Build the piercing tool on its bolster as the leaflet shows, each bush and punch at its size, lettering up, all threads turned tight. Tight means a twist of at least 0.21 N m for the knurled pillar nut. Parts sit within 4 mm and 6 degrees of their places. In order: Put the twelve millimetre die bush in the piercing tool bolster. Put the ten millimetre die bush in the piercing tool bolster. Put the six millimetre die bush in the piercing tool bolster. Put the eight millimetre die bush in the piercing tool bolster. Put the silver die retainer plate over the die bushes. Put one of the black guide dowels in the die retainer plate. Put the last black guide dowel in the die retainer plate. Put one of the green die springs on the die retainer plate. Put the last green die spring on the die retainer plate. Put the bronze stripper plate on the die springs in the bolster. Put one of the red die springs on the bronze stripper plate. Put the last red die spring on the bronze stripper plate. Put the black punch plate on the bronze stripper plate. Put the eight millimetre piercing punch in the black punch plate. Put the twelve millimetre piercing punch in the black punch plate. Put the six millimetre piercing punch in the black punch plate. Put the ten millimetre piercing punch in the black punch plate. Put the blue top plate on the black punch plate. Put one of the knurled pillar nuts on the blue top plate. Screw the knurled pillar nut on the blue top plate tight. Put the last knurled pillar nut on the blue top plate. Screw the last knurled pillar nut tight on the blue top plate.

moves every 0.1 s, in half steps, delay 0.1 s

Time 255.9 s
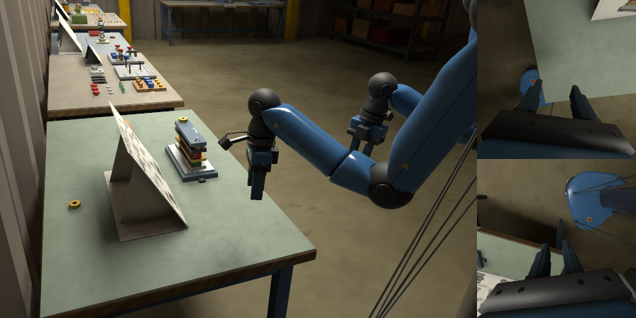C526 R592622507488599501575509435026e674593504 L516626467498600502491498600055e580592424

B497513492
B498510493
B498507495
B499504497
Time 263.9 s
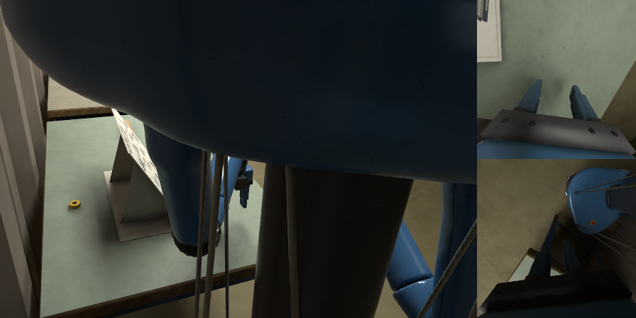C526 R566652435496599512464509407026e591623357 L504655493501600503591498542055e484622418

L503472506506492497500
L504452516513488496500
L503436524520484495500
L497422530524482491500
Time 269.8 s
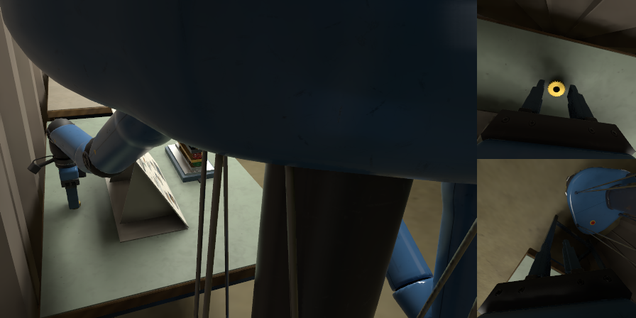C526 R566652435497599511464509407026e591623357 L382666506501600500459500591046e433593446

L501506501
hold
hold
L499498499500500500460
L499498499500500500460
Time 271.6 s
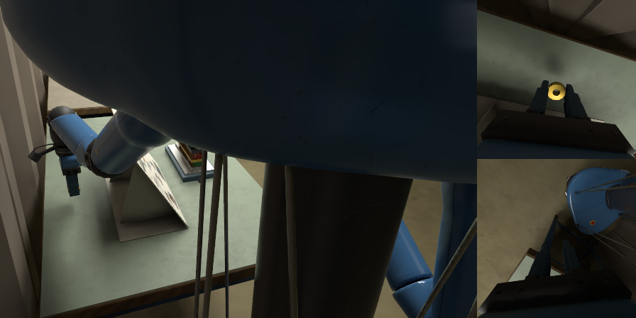C526 R566652435497599511464509407026e591623357 L383655509499600501451499587032e434594446

L514404533503482500500
L518406535503482500500
L521406541503482500500
L525410542503482500500
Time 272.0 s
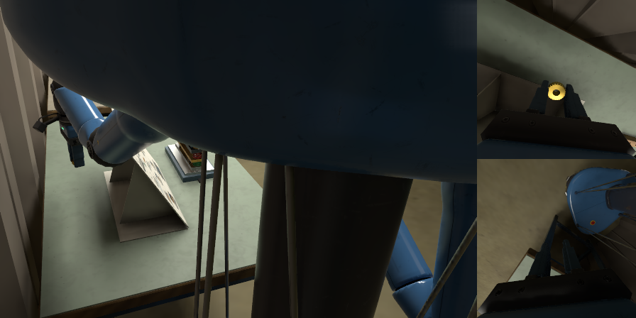C526 R566652435497599511464509407026e591623357 L386633517499600503440497580032e434589451

L526412544503482500500
L528412545503482500500
L532414549504482502500
L533418548504480502500
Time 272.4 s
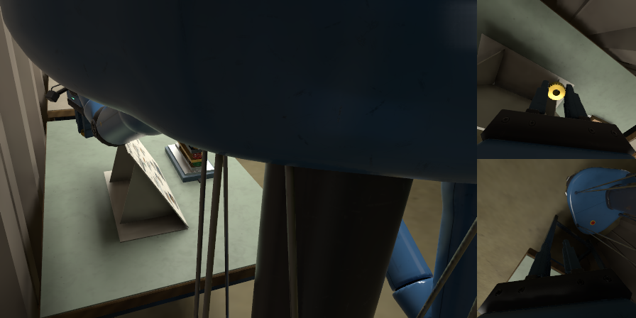C526 R566652435497599511464509407026e591623357 L392614527498600505429495571032e434580458

L535422547506480500500
L534428545507482502500
L531440540506484500500
L527452532506486500500
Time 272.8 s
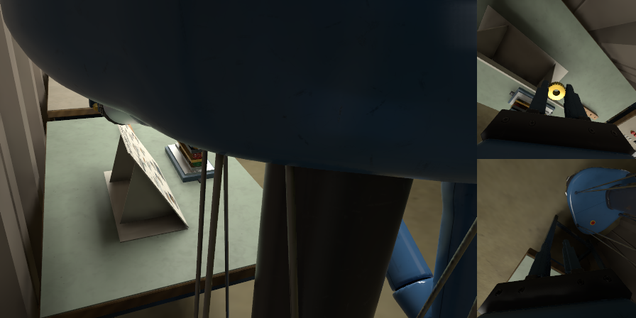C526 R566652435497599511464509407026e591623357 L400598537495600509420491559032e437570466

L523468522506486500500
L521482514506486500500
L511490506
L503496503
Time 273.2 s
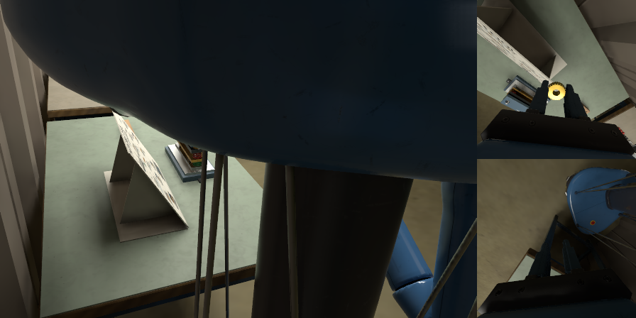C526 R566652435497599511464509407026e591623357 L405592542494599512414489550032e440566469

hold
hold
B500500499
B503497490
B507491473
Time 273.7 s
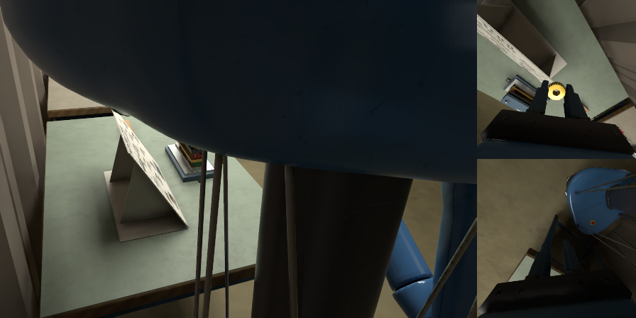C526 R566652435497599511464509407026e591623357 L405592542494599512414489551032e440566469

B511485457
B514481446
B515479441
B514480444
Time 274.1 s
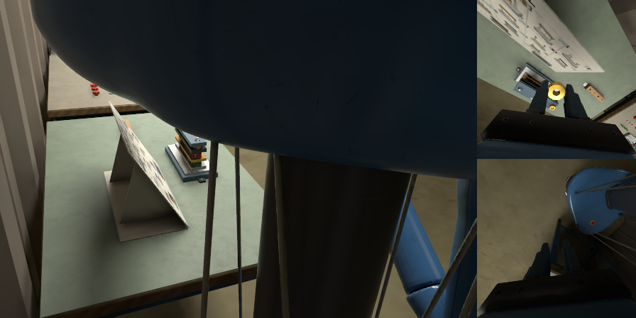C526 R580652433498599512453510412026e596623353 L432592559496599513421489560032e459566483

B511484455
B507490471
B502496488
hold
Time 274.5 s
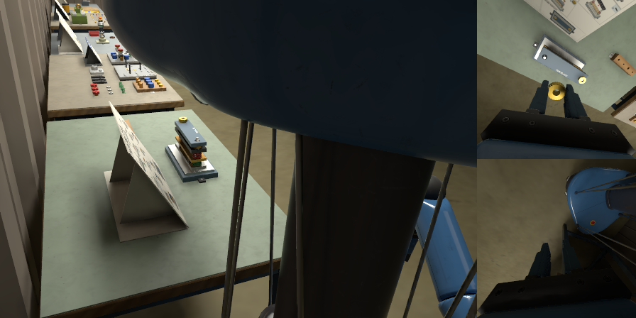C526 R598652429499599512441509420026e601623348 L470591575497599513430488571032e484566495

hold
hold
hold
hold
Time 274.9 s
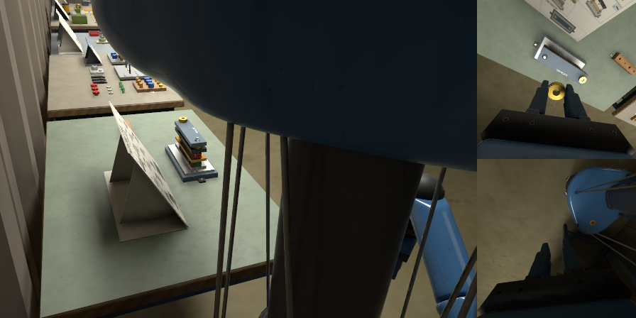C526 R597652429500599512441510420026e601623347 L468592574498599513430489571032e484566495

hold
hold
hold
hold
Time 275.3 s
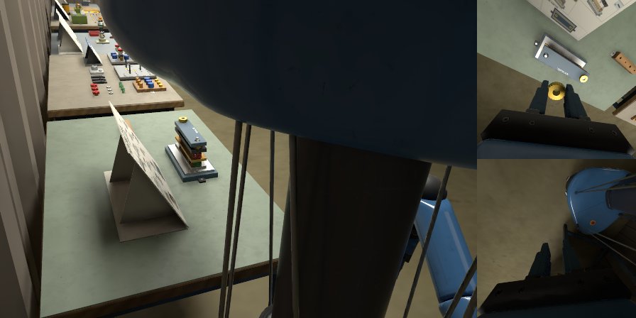C526 R598652429499599512441509420026e601623347 L470591574497599513430489571032e485566495

L502514496
L506530489497500500500
L506546483
L505560482494500500500
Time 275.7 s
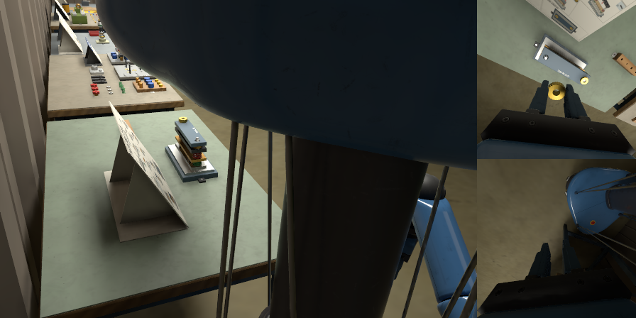C526 R598652429500599512441509420026e601623347 L469595573498599512430490571032e485568494

L501576483490500498500
L501584486490500498500
L500582489493500498500
L502574487493500498500
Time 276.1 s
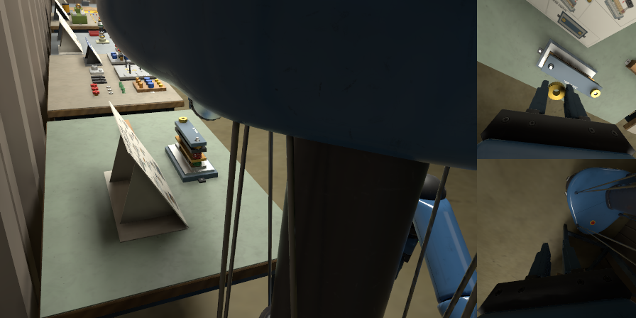C526 R598652429500599512441509420026e601623347 L470611570499600506430494572032e485575491

L502562487493500498500
L502550487494500500500
L502538490497500500500
L502526493497494500500
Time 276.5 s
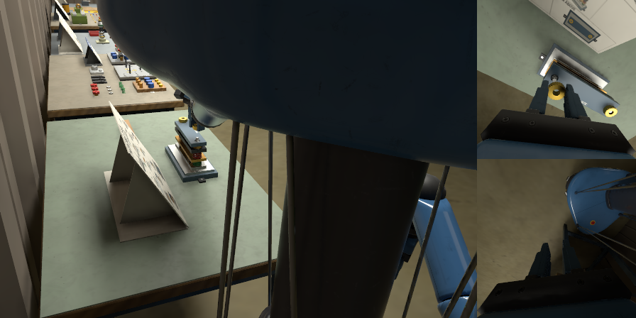C526 R598652429500599512441509420026e601623347 L470626567500600501430499572032e486579489

L500514497499468499500
L500502500500438500500
L500498500500414500500
L501498499500400500500
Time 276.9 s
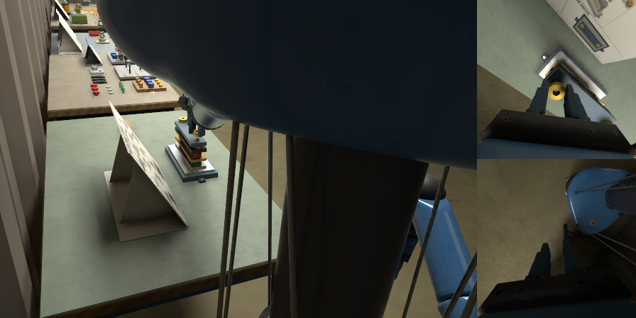C526 R598652429500599512441509420026e601623347 L471630566500600500415500552032e486580488

L500498497500394500500
L500498500500392500500
L500498500500392500500
L500498500500392500500
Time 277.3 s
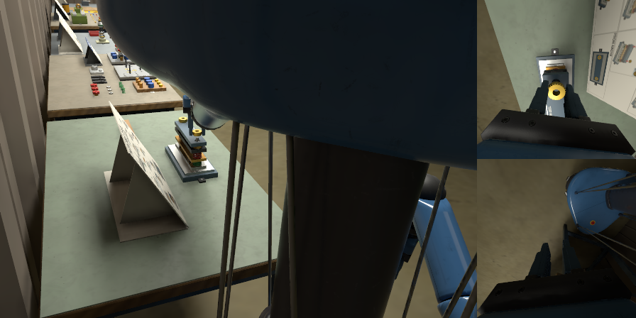C526 R598652429500599512441509420026e601623347 L471630566500600500403500476032e486580488

L500500500500390500500
L500498500501390499500
L500498500501392499500
L500498497500392500500
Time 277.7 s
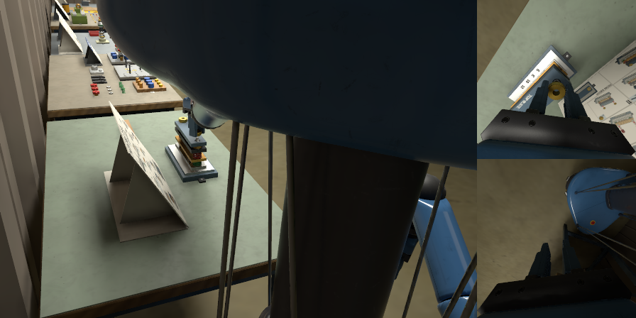C526 R598652429500599512441509420026e601623347 L471630567500600500453500412032e486580488

L499498499500392500500
L500500500500392500500
L500498500500392500500
L501498499500392500500
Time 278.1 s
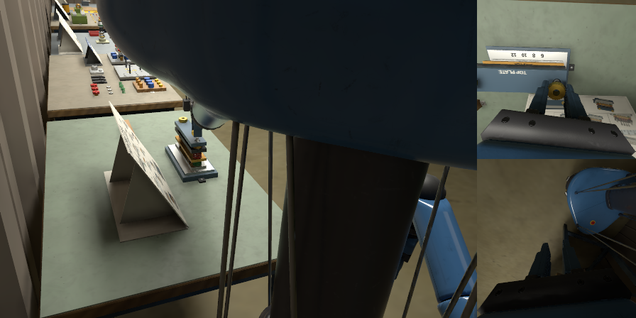C526 R598652429500599512441509420026e601623347 L471630566500600500534500406032e486580488

L501498499500392500500
L500498500500394500500
L500498500500406500500
L500500500500424500500
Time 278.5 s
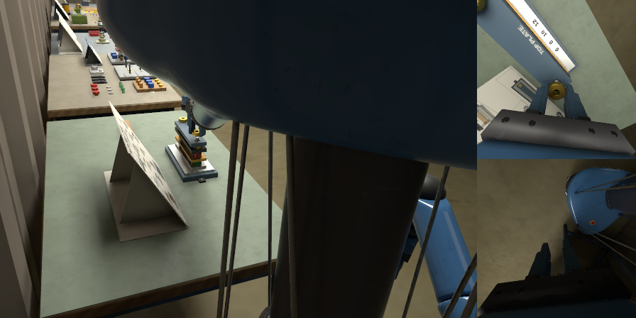C526 R598652429500599512441509420026e601623347 L471629566500600500592500461032e486580488

L500500500500456500500
hold
hold
hold
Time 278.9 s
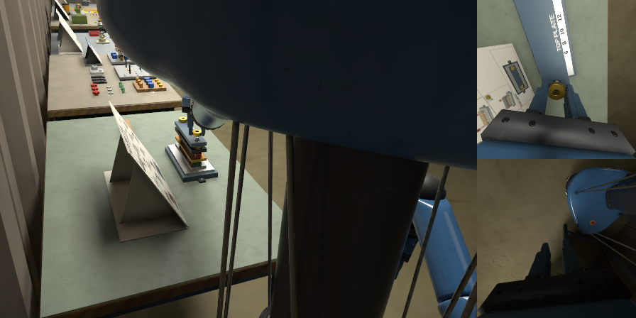C526 R598652429500599512441509420026e601623347 L471630566500600500600500496032e486580488

hold
hold
L501498499
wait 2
L501498499500498500500
hold
L500500500
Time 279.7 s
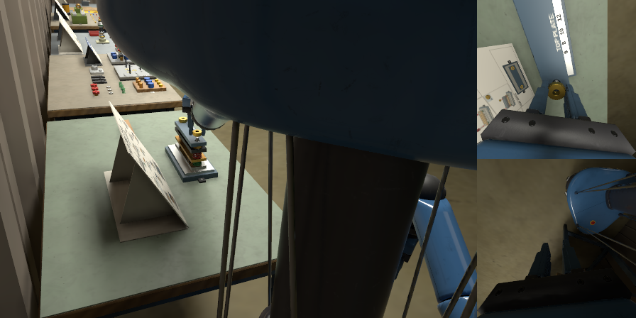C526 R598652429500599512441509420026e601623347 L471630566500600500600500496032e486580488

L500504500
L499506501
L500508500
L500508500
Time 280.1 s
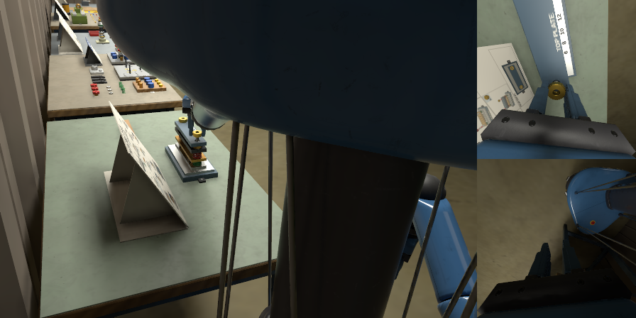C526 R598652429500599512441509420026e601623347 L471631567500600500600500497032e486580488

L499510499
L499508499
hold
hold
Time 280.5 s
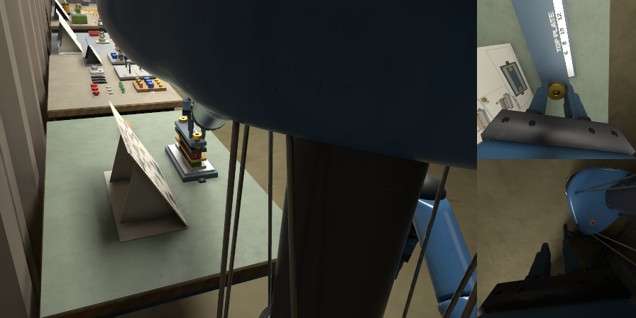C526 R598652429500599512441509420026e601623347 L471633567500600500600500497032e486580488

L499500499
hold
L499500499499504501500
L499500499499524501500
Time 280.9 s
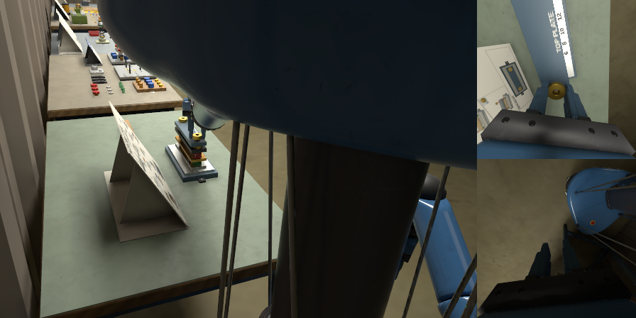C526 R598652429500599512441509420026e601623347 L471633567500600500600500497032e486580488

L499500499500548500500
L499500499500576500500
L499500499500598500500
L499500499500608500500
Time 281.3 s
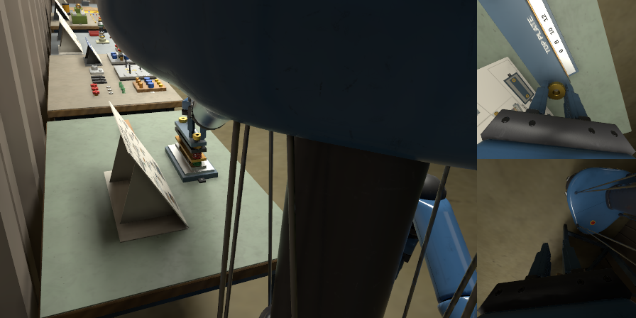C526 R598652429500599512441509420026e601623347 L471633567500600500593500462032e486580488

L499500499500610500500
L497500500500610500500
L497498500500610500500
L497498500500608500500
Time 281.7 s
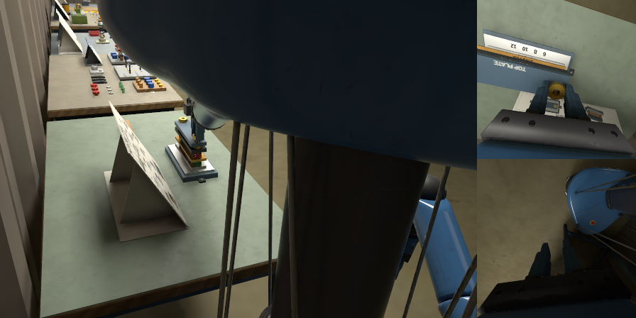C526 R598652429500599512441509420026e601623347 L471633566500600500534500406032e486580488

L497498500500608500500
L496498501500610500500
L496498501500610500500
L497498503500608500500
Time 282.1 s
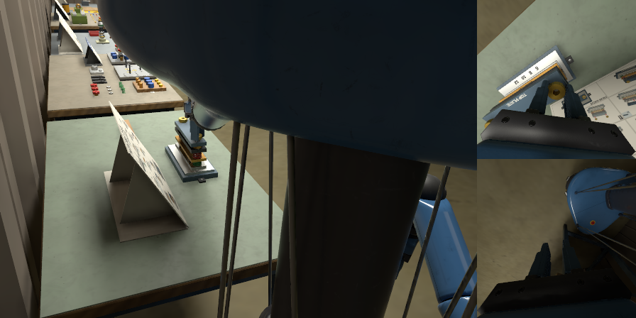C526 R598652429500599512441509420026e601623347 L471633566500600500453500412032e486580488

L497498503500608500500
L497498503500610500500
L497498503501610501500
L498498504501610501500
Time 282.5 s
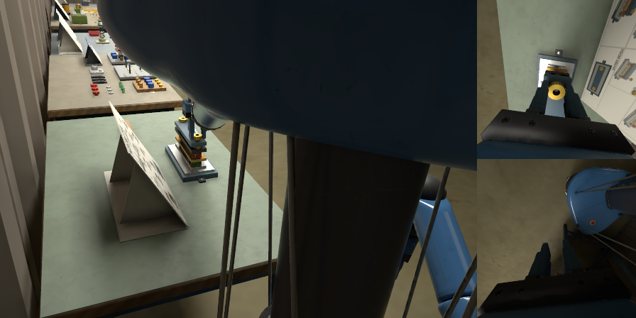C526 R598652429500599512441509420026e601623347 L471633566500600499403500475032e486580488

L498498504500610500500
L498498504501608499500
L500498503501608499500
L500498503500610500500
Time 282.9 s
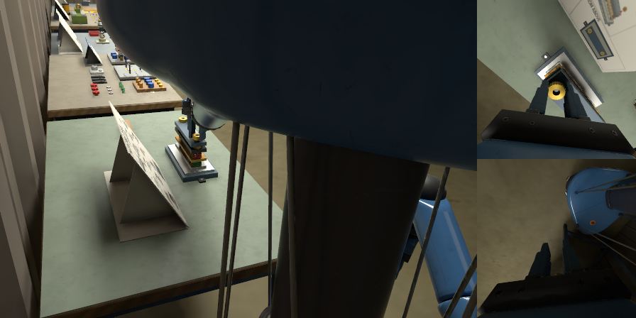C526 R598652429500599512441509420026e601623347 L471633566500600500416500555032e486580488

L500498503500610500500
L501498501500608500500
L501498501500608500500
L501496501500610500500
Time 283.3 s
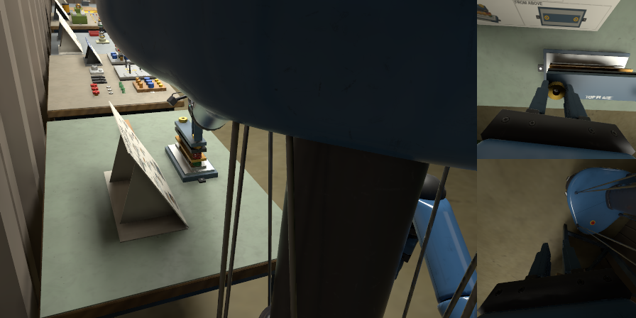C526 R598652429500599512441509420026e601623347 L471633566499600500484500599032e486580488

L501496501500610500500
L500496500499608499500
L500496500500604500500
L501496499500586500500
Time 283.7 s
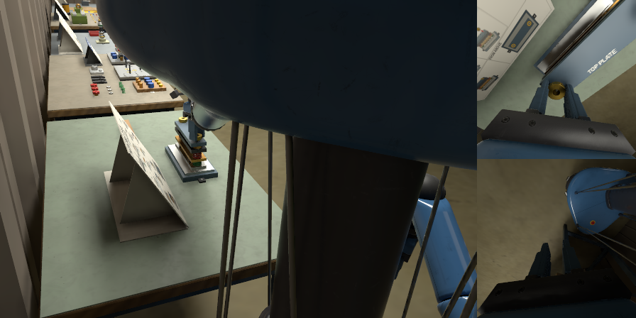C526 R598652429500599512441509420026e601623347 L471633567500600500563500578032e486580488

L501496499500562500500
L501496499500534500500
hold
hold
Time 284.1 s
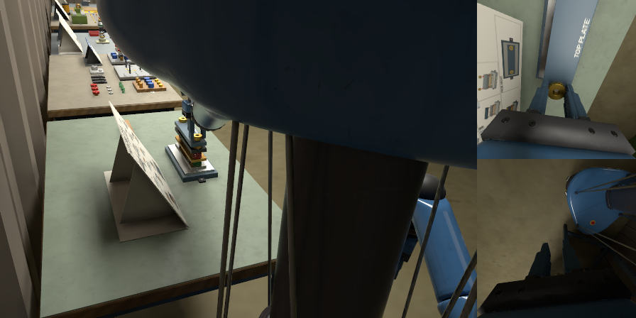C526 R598652429500599512441509420026e601623347 L471633567500600500592500539032e486580488

L500496500500500500510
hold
hold
hold
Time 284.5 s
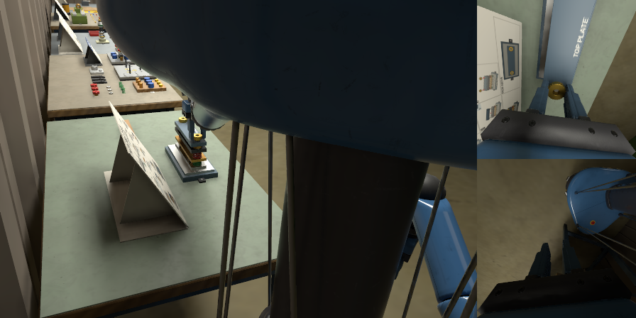C526 R598652429500599512441509420026e601623347 L471633567500600500592500539032e486580488

L500498497
hold
L499502499500492500500
L500500500500458500500
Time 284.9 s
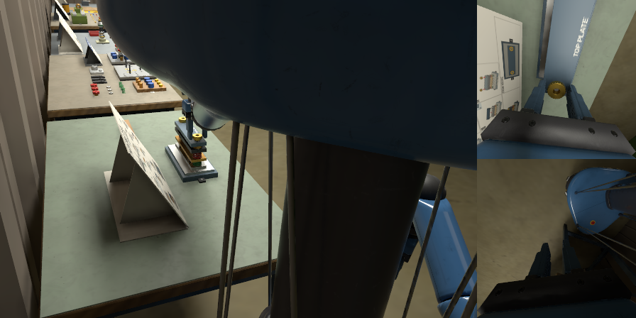C526 R598652429500599512441509420026e601623347 L471633566500600500592500539042e486580488

L500500500500420500500
L500500500500400500500
L501500499500392500500
L501498499500390500500
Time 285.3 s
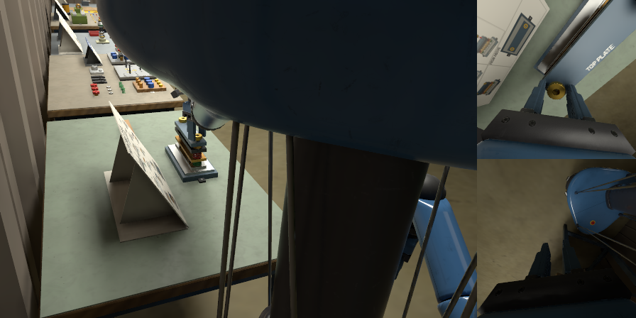C526 R598652429500599512441509420026e601623347 L471633567500600500552500585042e486580488

L500498500500392500500
L500500500500392500500
L500500500500392500500
L500500500500392500500
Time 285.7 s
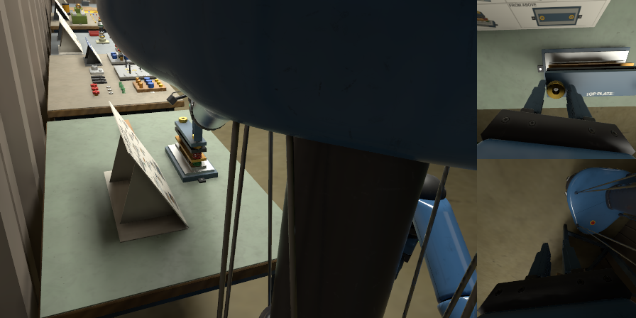C526 R598652429500599512441509420026e601623347 L471633567500600500472500596042e486580488

L500498500500390500500
L499498499500390500500
L499500499500392500500
L501500499500392500500
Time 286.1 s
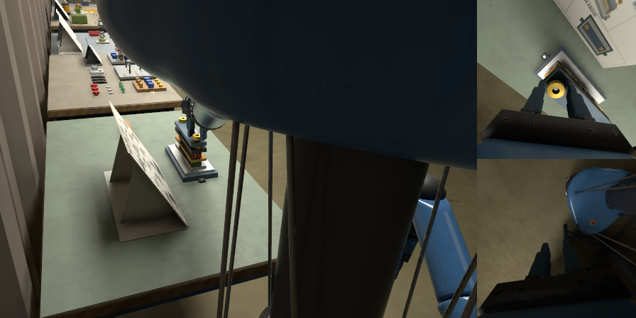C526 R598652429500599512441509420026e601623347 L471633567500600500410500543042e486580488

L501500499500392500500
L500500500500392500500
L500500500500392500500
L500498500500392500500
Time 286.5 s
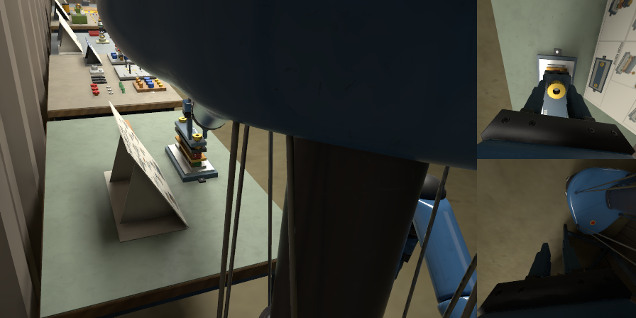C526 R598652429500599512441509420026e601623347 L471633567500600500407500462042e486580488

L500498500500392500500
L500498500500390500500
L500500500501390501500
L500500500501392501500
